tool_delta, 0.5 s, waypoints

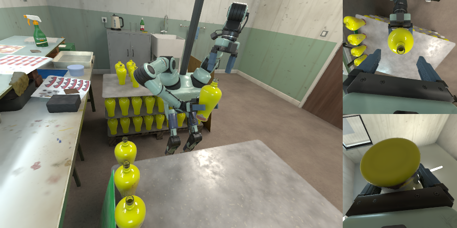R 233 381 694, 55 -46 -70, 82 14 55, 86. L 241 200 724, -9 99 -14, 92 13 36, 94. Camera 544, 6 54 84, 99 -11 0

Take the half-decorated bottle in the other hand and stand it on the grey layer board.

R499500501500500500490 L503503546501500499460
